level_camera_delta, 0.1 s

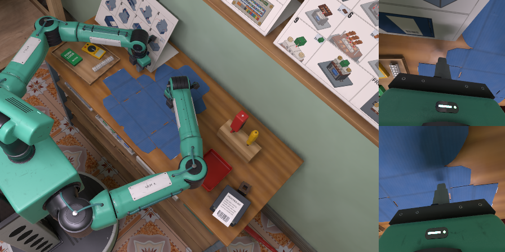R 118 1403 760, 0 100 0, 66 0 -75, 0. L -51 1400 964, 0 100 0, 65 0 -76, 0. Base. Camera 1446, 12 89 43, 99 -13 0

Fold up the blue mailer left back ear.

R502510500500500500501 L498510499500500500501 B500500500
